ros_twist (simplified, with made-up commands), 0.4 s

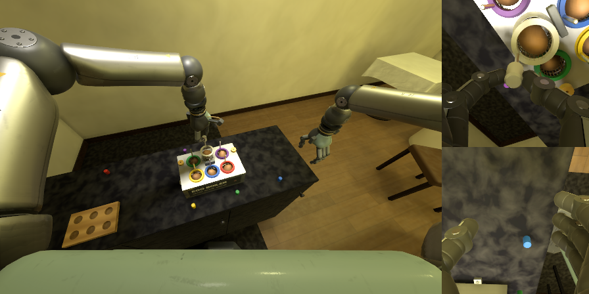R 558 -430 1030, 0 -1 -100, -90 -43 1, 77, tips 0 -49 145, 23 47 147, 0 46 147, -23 47 146. L 579 75 1118, 7 -5 -100, -93 36 -8, 11, tips 0 14 143, 23 -81 144, 0 -15 145, -23 -77 145. Base. Head 0 52. Camera 132 -2 1613, 62 0 -79, 0 -100 0

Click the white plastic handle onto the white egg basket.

right_twist: {linear: {x: 0.000, y: 0.000, z: 0.000}, angular: {x: 0.00, y: 0.00, z: 0.00}}
right_gripper: {position: 0.078}
right_thumb: {thumb_x: 0.000, thumb_y: 0.000, thumb_z: 0.000}
right_index: {index_x: 0.000, index_y: 0.000, index_z: 0.000}
right_middle: {middle_x: 0.000, middle_y: 0.000, middle_z: 0.000}
right_ring: {ring_x: 0.000, ring_y: 0.000, ring_z: 0.000}
left_twist: {linear: {x: 0.002, y: -0.009, z: 0.015}, angular: {x: 0.00, y: 0.00, z: -0.39}}
left_gripper: {position: 0.000}
left_thumb: {thumb_x: 0.000, thumb_y: 0.000, thumb_z: 0.000}
left_index: {index_x: 0.000, index_y: 0.000, index_z: 0.000}
left_middle: {middle_x: 0.000, middle_y: 0.000, middle_z: 0.000}
left_ring: {ring_x: 0.000, ring_y: 0.000, ring_z: 0.000}
cmd_vel: {linear: {x: 0.000, y: 0.000}, angular: {z: 0.000}}
head: {pan: 0.00, tilt: 0.00}
